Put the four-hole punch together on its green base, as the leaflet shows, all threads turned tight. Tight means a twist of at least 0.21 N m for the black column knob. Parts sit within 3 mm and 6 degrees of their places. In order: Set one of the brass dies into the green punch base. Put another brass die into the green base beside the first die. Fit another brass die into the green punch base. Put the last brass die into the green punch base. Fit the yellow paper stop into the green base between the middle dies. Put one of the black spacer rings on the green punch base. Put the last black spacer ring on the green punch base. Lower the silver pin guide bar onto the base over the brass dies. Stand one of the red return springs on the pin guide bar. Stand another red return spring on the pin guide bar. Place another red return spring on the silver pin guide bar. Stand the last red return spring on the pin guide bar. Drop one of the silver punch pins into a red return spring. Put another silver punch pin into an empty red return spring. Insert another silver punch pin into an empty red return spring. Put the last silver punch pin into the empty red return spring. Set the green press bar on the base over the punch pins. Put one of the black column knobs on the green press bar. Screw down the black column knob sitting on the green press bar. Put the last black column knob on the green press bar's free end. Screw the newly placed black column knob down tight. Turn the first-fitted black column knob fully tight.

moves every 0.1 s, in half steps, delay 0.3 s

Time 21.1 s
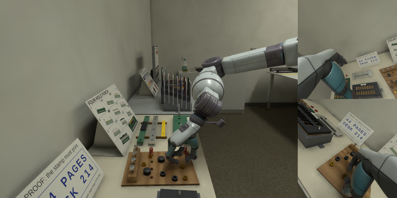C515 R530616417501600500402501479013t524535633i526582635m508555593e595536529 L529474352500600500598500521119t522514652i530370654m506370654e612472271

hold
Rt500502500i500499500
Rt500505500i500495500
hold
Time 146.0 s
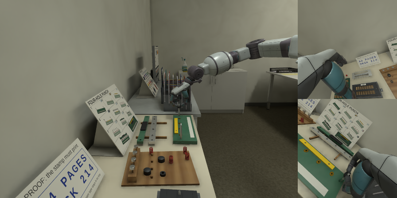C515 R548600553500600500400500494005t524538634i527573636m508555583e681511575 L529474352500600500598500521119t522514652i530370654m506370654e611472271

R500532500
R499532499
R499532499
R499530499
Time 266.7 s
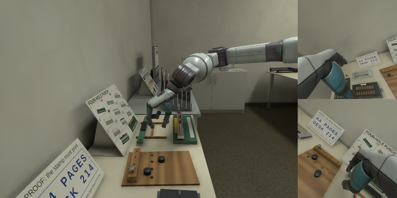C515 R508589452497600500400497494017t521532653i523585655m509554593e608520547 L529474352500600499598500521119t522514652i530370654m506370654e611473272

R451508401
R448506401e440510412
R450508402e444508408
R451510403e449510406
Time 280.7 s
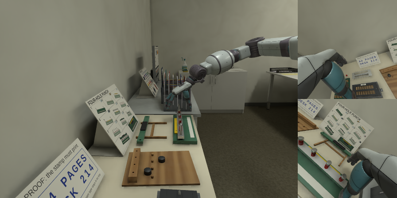C515 R547597543496600500400496494119t521486652i534629654m509629655e679508575 L529474352500600500598500521119t522514652i530370654m506370654e611473272

R456478474500504500500t500511500i500489499m500490500
R443490467500504500500t500507499i500489500m500489500
R441498469500504500500t500504499i500490500m500489500
R441502469500504503500t500506500i500490500m500489500
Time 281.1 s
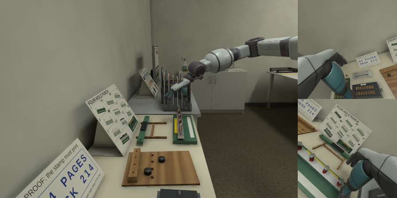C515 R545592541496600500400496494102t521495654i534618655m509618655e678508575 L529474352500600500598500521119t522514652i530370654m506370654e611473272

R444502469500504503500t500509500i500489500m500489500
R444504469501504501500t500511500i500489500m500489500
R446506467501504501500t500511500i500494500m500494500
R444508469500504503500t500511500i500495500m500495500e440506484
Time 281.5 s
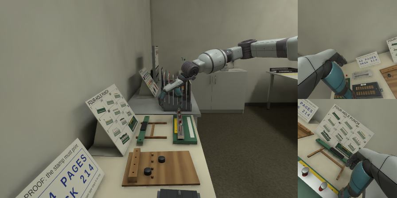C515 R531591534496600500400496498077t522505653i534603654m509603654e666511574 L529474352500600499598500521119t522514652i530370654m506370654e611473272

R443510467500504503500t500510500i500496500m500496500
R441508469500504503500t500499500i500499500m500499500
R446514467500504500500t500503499i500495499m500495499
R446512470501504501500t500501500i500499500m500499500
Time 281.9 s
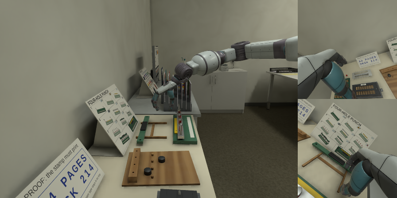C515 R519592527495600500400495501055t521518653i534594655m509594654e653513571 L529474352500600499598500521119t522514652i530370654m506370654e611473272

R444514469500504503500t500505500
R444516469500504503500i500500501m500499500
R447516469501504501500t500508499i500496500m500497499e446506473
R447518469501504501500t500501500i500499500m500501500
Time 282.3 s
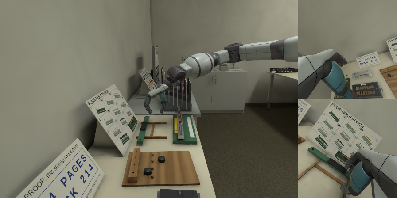C515 R507595521494600500400494503049t522521653i534590654m509590654e640516567 L529474352500600499598500521119t522514652i530370654m506370654e611473272

R450520471500504503500i500501500
R463530478t500498500
R477530489t500499500
R490520496
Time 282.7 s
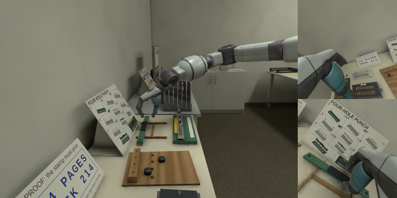C515 R495598514494600500400494506042t522526653i534589655m509590654e628518561 L529474352500600499598500521119t522514652i530370654m506370654e611473272

hold
hold
hold
R499518499500502500500
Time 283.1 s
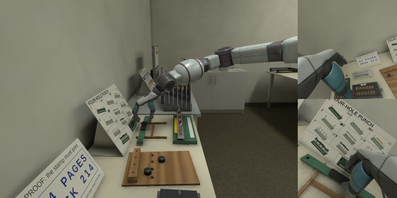C515 R491603512493600500400493507046t521525653i534591655m509591654e622521557 L529474352500600499598500521119t522514652i530370654m506370654e611473272

R497536500
R497544500
R499540501
R500534500
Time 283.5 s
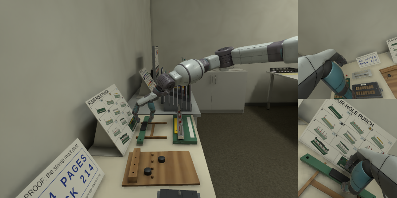C515 R491604512493600500401493508046t521525653i534591655m509591654e622521557 L529474351500600500598500521119t522514652i530370654m506370654e611473272

R500524500e491502495
R501512499
R500504500
hold
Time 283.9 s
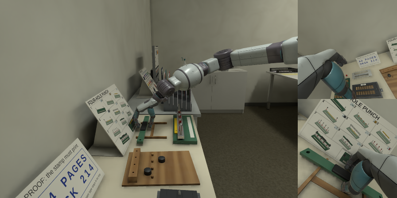C515 R491613512493600500401493508046t521525653i534591655m509591654e620525555 L529474352500600500598500521119t522514652i530370654m506370654e611473272

Rt500502500i500498500m500499500
Rt500505500i500495500m500495500
Ri500494500
Rt500504500i500494500m500495500
Rt500504500i500494500m500495500
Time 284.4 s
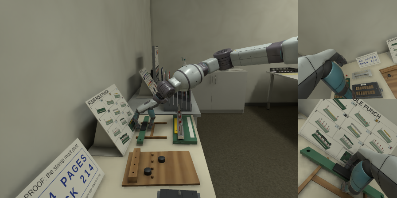C515 R491615512493600500401493508046t521525653i534591655m509591654e620524555 L529474352500600500598500521119t522514652i530370654m506370654e611473272

Ri500494500m500495500
Rt500503500i500499500m500495500
Rt500504500m500495500
Rt499500500i500497499m500500499
